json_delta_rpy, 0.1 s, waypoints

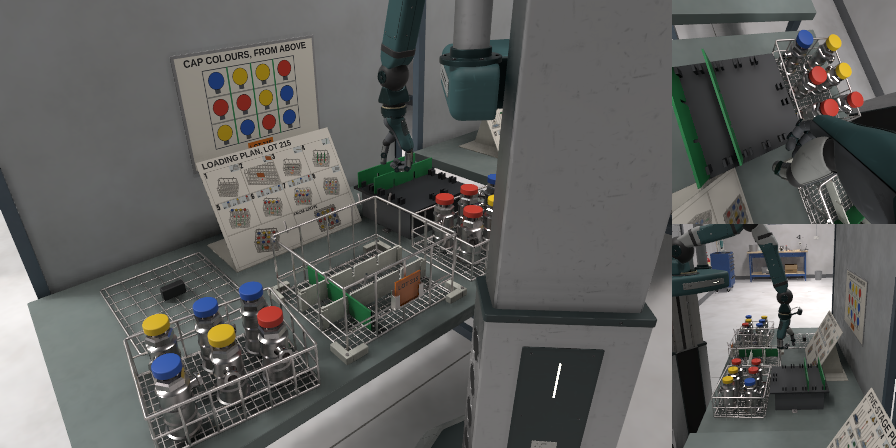R 429 324 966, 19 57 -80, -26 -76 -60, 9, tips 17 47 122, 23 70 97, 5 71 103. Base. Camera -835 268 1443, 87 14 -46, 13 -99 -6

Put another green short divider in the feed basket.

{"arm": {"position": {"x": 72.1, "y": -18.8, "z": -0.3}, "rotation": {"roll": 0.1, "pitch": -0.2, "yaw": -10.0}, "thumb": {"thumb_x": 0.2, "thumb_y": -0.5, "thumb_z": 0.3}, "index": {"index_x": 0.0, "index_y": -0.5, "index_z": -0.1}, "middle": {"middle_x": 0.0, "middle_y": -0.3, "middle_z": -0.1}}, "base": {"forward": 0.1, "left": 0.0, "turn_left": 0.0}}
